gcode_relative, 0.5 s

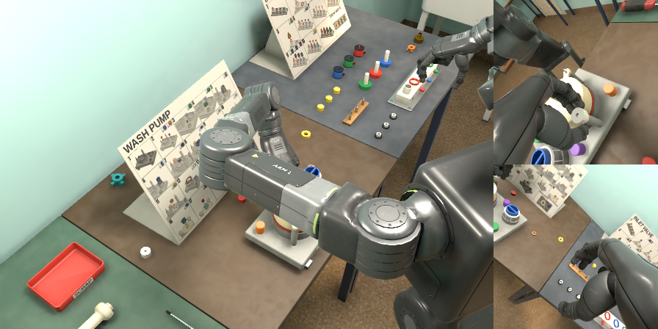R 422 -250 1143, 0 0 -100, 76 65 0, 62, tips 15 9 124, 24 85 126, 6 85 125, -10 40 66, -22 39 60. L 424 193 949, 0 0 -100, 100 3 0, 24, tips 15 -26 124, 25 -65 125, 6 -66 125, -10 -43 56, -22 -41 51. Base. Camera -332 608 1927, 63 -28 -72, -41 -91 1

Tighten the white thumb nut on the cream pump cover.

T1 G91 G1 X-0.5 Y0.3 Z0.2
T2 G91 G1 X0.4 Y0.3 Z0.3 A-0.3 B-0.2 C56.6 S33.3
T2 M100 (thumb) -0.1 1.8 0.0
T2 M100 (index) -1.2 -5.0 -0.1
T2 M100 (middle) 1.0 -3.5 -0.1
T2 M100 (ring) 0.2 2.9 8.7
T2 M100 (little) -0.1 1.1 4.8
